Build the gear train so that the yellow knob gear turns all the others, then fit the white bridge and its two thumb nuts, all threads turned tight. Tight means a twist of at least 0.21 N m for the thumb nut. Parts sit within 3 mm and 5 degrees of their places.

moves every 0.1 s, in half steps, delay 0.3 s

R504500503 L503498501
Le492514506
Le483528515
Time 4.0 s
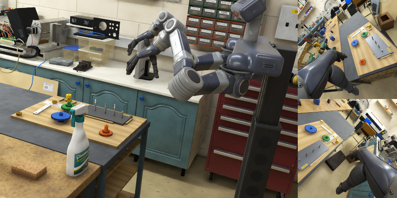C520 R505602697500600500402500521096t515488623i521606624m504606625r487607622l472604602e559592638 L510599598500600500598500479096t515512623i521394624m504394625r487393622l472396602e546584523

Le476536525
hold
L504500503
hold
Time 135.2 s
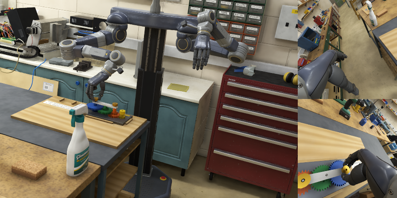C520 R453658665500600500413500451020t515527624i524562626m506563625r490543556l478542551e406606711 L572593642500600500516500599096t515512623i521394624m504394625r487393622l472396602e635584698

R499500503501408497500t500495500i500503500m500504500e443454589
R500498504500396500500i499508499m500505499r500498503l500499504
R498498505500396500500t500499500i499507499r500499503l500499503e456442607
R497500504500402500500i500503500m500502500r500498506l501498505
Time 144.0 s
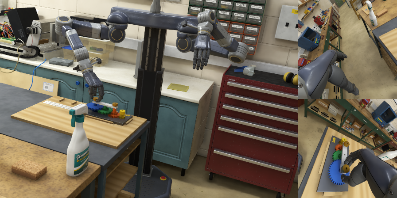C520 R453658665500600500583500444033t515523624i524570625m507571625r490540566l478539560e392585741 L571593642500600500516500599096t515512623i521394624m504394625r487393622l472396602e635584698

R503500501500394500500
R501498502501394502500e541508401
R501498502501394502500e548492402
R501498502501394502500
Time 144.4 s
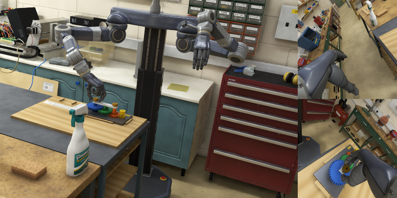C520 R453658665500600500599500514033t515523624i524570625m507571625r490540566l478539560e396593726 L571593642500600500516500599096t515512623i521394624m504394625r487393622l472396602e635585698

R499500503501394502500e556486418
R499500503499402503500
R501498502498418501500e544486448
R499498503500444500500
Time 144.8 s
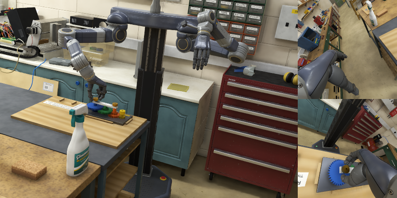C520 R453658665500600500558500581033t515523624i524570625m507571625r490540566l478539560e407591706 L572593642500600500516500599096t515512623i521394624m504394625r487393622l472396602e635585698

R499500503501476502500
R499500503
R498500501500500500500
hold
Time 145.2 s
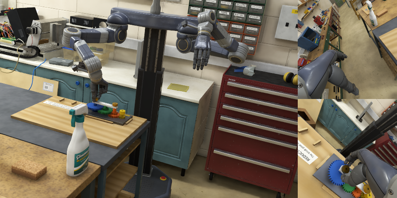C520 R453658665500600500519500598033t515523624i524570625m507571625r490540566l478539560e413589699 L572593642500600500516500599096t515512623i521394624m504394625r487393622l472396602e635585698

hold
hold
Re501518502
Re500534504
Rt500505500i500495500m500495500
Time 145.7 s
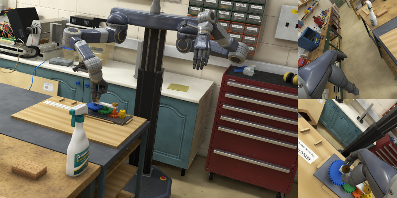C520 R453658665500600500519500598033t515523624i524570625m507571625r490540566l478539560e413589699 L572593642500600500516500599096t515512623i521394624m504394625r487393622l472396602e635585698

hold
Rt500505500i500495500m500495500
Rt500504500i499495500m500495500e501488497
Rt500504500i499500500m499500500
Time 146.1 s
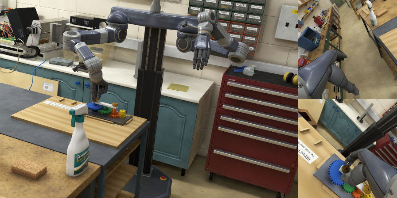C520 R453658665500600500519500598028t515525624i524568625m507568625r490540566l478539560e413594700 L572593642500600500516500599096t515512623i521394624m504394625r487393622l472396602e635584698

Rt500503499i499498499m500498499e503486496
R499500503500506500500t501508498i499495499m500496498r500500498l501501498
R499498503500518500500t501512496i499492498m500493497r500500497e493496508
R500498504499538498500t501513496m499493497r500500497l501500497
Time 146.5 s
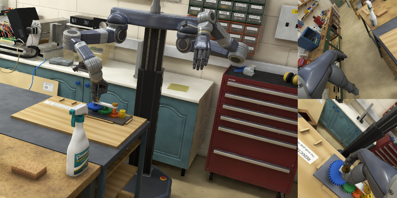C520 R453658665500600500519500598023t515528625i524566626m506566626r490540566l478539560e413591699 L572593642500600500516500599096t515512623i521394624m504394625r487393622l472396602e635584698

R500498504497570499500t502514497i499492498m499492498r500500497l500500498e465508539
R499498503499594498500r500500497l500500498
R499498503499604498500t502514496r500500497l500500498
R499500503500606500500r500500497l501501498
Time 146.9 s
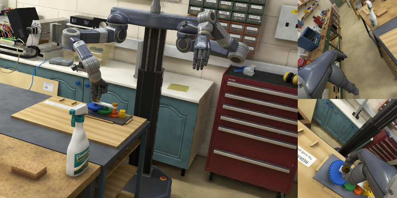C520 R453658665500600500540500592021t515529624i524564625m506565625r490540563l479539557e408592705 L572593642500600500516500599096t515512623i521394624m504394625r487393622l472396602e635585698

R499500503500604500500e455518592
R499500503500604500500r500501497l500501498e461504594
R499500503500604500500
R499500503499602498500e476484585
